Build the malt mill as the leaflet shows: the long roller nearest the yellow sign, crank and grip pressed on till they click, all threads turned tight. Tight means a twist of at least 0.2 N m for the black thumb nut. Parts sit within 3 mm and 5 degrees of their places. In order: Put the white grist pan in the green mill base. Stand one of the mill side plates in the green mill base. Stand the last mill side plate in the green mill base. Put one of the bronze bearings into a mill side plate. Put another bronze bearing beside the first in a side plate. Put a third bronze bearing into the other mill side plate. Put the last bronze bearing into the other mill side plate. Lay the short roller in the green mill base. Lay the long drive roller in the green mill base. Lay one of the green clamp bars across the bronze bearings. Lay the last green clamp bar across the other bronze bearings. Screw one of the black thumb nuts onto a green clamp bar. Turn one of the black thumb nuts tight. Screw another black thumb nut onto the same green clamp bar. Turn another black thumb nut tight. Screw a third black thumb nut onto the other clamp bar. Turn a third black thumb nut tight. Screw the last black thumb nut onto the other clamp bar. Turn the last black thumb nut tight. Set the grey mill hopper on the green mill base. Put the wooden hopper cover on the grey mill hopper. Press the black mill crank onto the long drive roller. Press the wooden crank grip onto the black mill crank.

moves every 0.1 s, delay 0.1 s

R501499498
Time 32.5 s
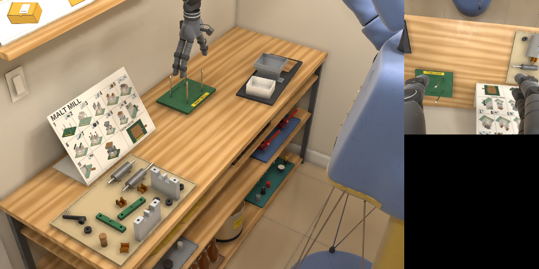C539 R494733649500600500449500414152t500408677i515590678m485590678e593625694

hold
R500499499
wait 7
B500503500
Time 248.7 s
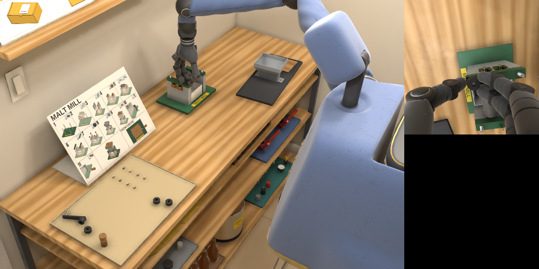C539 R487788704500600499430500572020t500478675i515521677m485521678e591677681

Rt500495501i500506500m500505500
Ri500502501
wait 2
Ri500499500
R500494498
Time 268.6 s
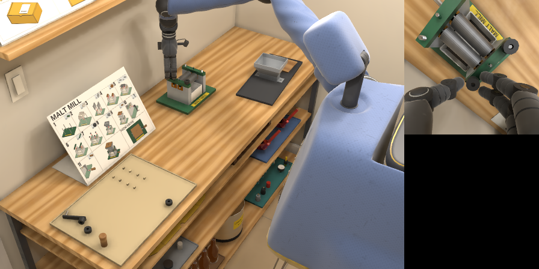C539 R467788717500600500521500402027t500475677i515524678m485524678e562665667

R500498497501453500500e491496494
R499497497501454500500e492502497
R499498497500454500500e494508500
R500498498500452500500e495507500
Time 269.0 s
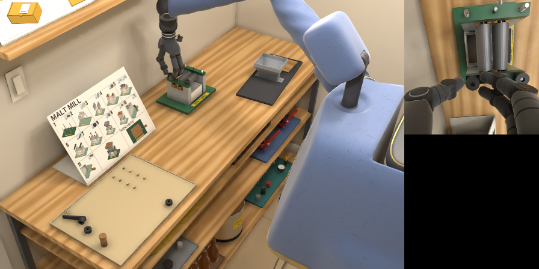C539 R466787717499600500580500441027t500475677i515524678m485524678e560661665

R501499498500452500500e496505499
R501498497501452500500e496505500
R501498497501452500500e496506500
R501498497500453500500e495505499
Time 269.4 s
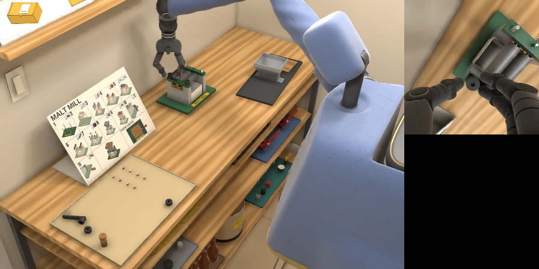C539 R466788717500600500600500509027t500475677i515524678m485524678e560661665

R501498497500453500500e496506500
R501498497501453500500e498506501
R502498497501453500500e497505500
R502498498500464500500
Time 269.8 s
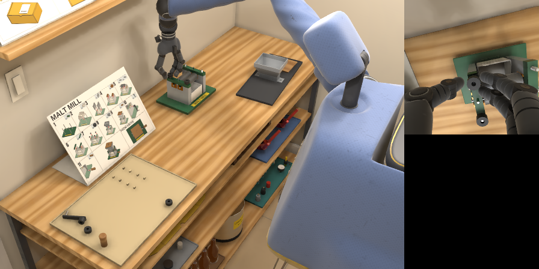C539 R466787716500600500569500572027t500475677i515524678m485524678e561661665

R501498498500483500500
hold
hold
hold
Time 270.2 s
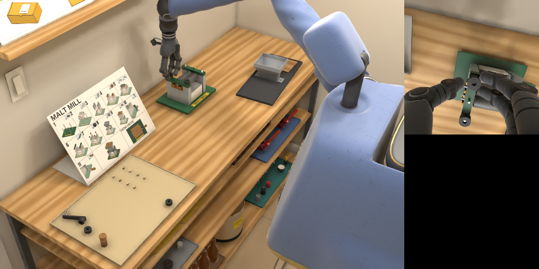C539 R467788716500600500541500591027t500475677i515524678m485524678e561660664

Rt500505500i500496500m500495500e497511503
hold
Rt500505500i500496500m500495500
Rt500505500i500496500m500495500
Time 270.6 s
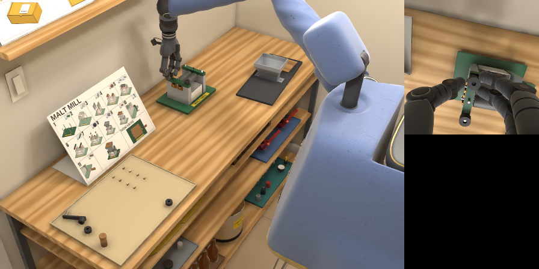C539 R467787716500600500542500591020t500478677i515522678m485521678e561661665

Ri500496500
R500498499t500502499i500499500m500499500
Rt500506497i500496498m500496498
Rt500510495i500493497m500493497
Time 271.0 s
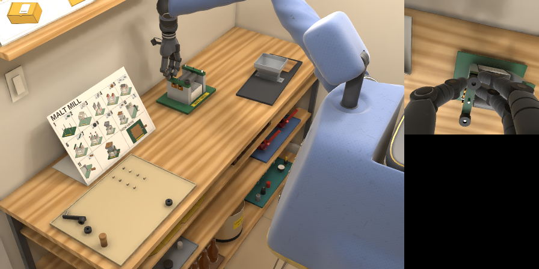C539 R467787716500600500542500591015t500481677i515520678m485518678e561661665

R500498499500511500500t500508497i500494498m500495498e498516505
R500498499500530500500t500508497m500495498
R500498500500544500500t500510496i500493497m500493497
R500498500500550500500t500512495i500492497m500492497
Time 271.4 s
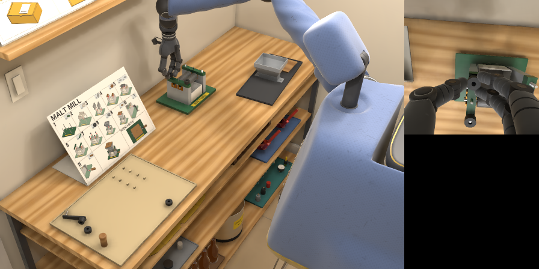C539 R467788716500600500560500580013t500482676i515519677m485517678e562665667

R500498500499552500500i500492497
R500498500499552500500
R500497500500551500500t500513495i500492497m500492497
R501498500500547500500e497516503
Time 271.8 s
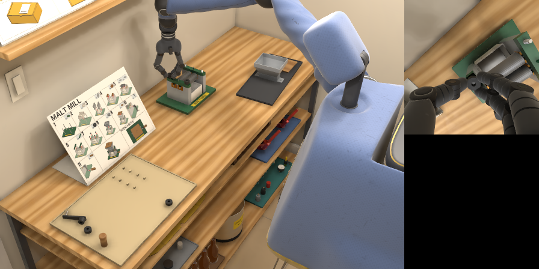C539 R466788716499600499599501516012t500482676i515518677m485516677e564672670

R501497500500543500500e495509500
R502497500500545500500
R502498500500548500500
R503498500500549500500
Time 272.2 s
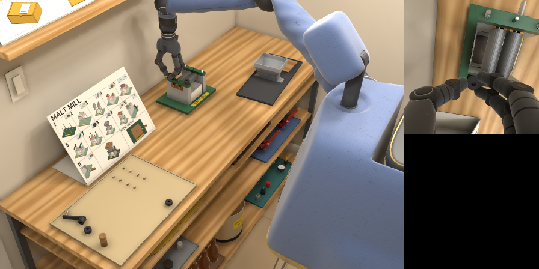C539 R466788717499600500586501449012t500482676i515518677m485516677e565676672

R503497500499550500500
R503497499499550500500
R503497499500550500500e495513501
R503497498500549499500
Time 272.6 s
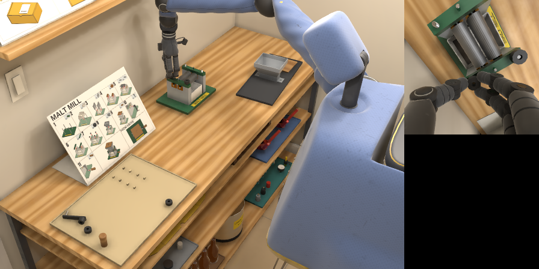C539 R466788718499600500528500404012t500483676i515518677m485516677e567682674

R503497498499550500500
R503497498499550500500
R504497497500549500500e495510500
R503497497500547500500e495510500
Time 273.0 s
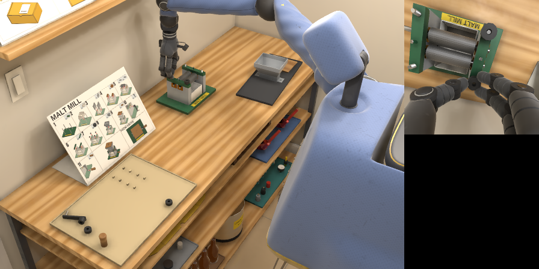C539 R467788718499600500454499411012t500483676i515519677m485517677e568687675

R502497496499547500500e495508499
R502497496499547500500e493504498
R502497496500548500500e493502498
R501497496500548500500e493502498
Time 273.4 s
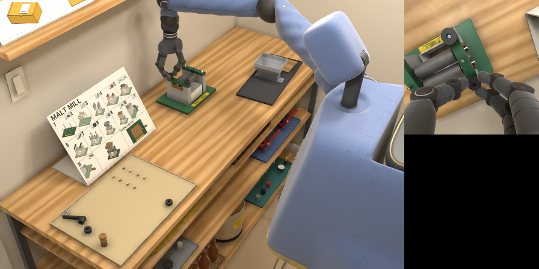C539 R468788717499600500407499463012t500483676i515519677m485517678e569688676

R501497496499547500500e493503498
R500497496499547500500e493505498
R500497496500548500500i500490497m500490497e493503498
R500497497500548500500e494503498
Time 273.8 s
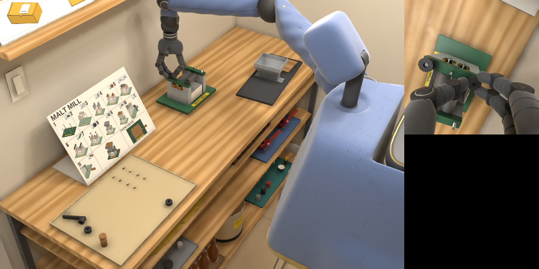C539 R468788717500600500406500533012t500483676i515519677m485517677e569688676

R499497497500547500500e493502497
R499497497500547500500
R499497498500541500500e494505498
R500497498500524500500
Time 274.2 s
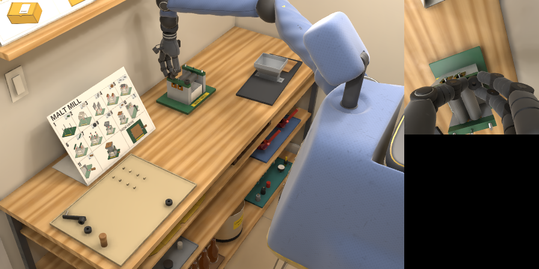C539 R468788716500600500451500587012t500483676i515519677m485516678e568689676

hold
Rt500511495i500491497m500492497
Rt500507497i500494498m500495498
hold
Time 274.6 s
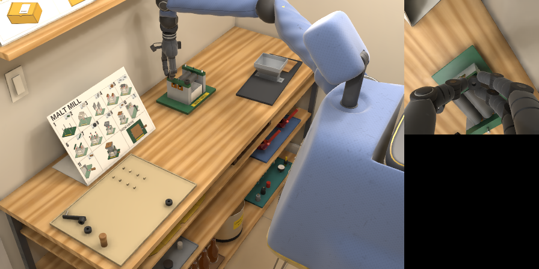C539 R467788716500600500471500596013t500482676i515519677m485516678e568689676

Rt500508497
hold
R501496498
hold
Ri500493498m500494498
Rt500510496i500492497m500493497
Rt500509496
Rt500504499i500497499m500497499e494498497
Rt500499500i500501500m500501500
Rt500498500i500502500m500502500
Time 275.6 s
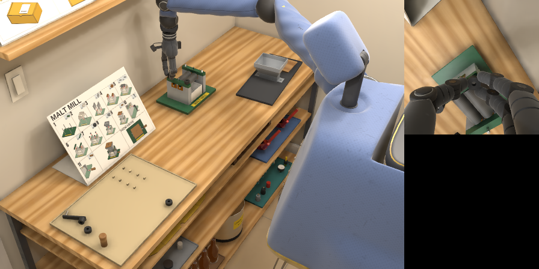C539 R467788716500600500471500596013t500482676i515519678m485517678e568688676

R500496499t500497500i500503500m500503500
Rt500496500i500503500m500504500
Rt500495500i500504500m500505500
Ri500501500
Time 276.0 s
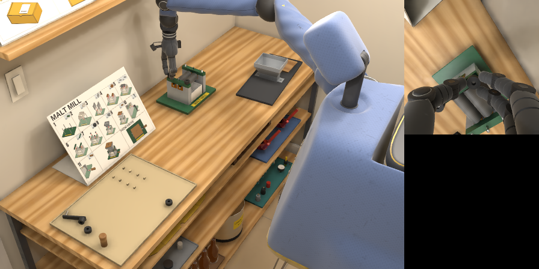C539 R467787716500600500471500596020t500479677i515523678m485520678e568687675

hold
Rt500499500
hold
R501498498500485500500e497499498
R502498499500465500500
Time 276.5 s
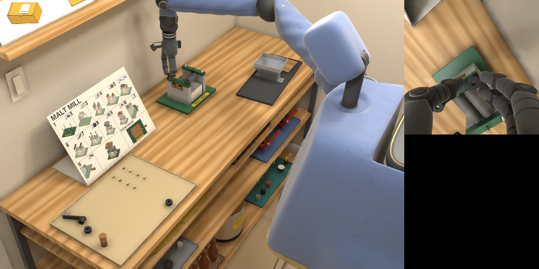C539 R467787716500600500471500596026t500475677i515524678m485524678e568687675

R502498499500453500500e496494497
R501498500500450500500
R501498500500450500500e493492495
R501498500501450500500
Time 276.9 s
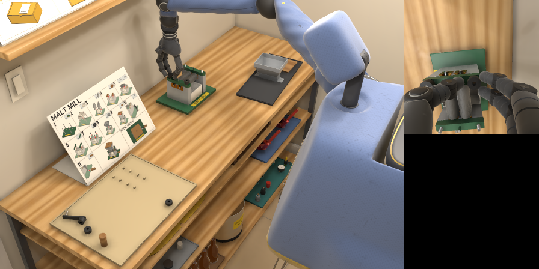C539 R468787716500600500420500560026t500475677i515524678m485524678e568683675

R501497500501450500500
R501498500500451500500e492492495
R500498500500451500500
R500498499500450500500
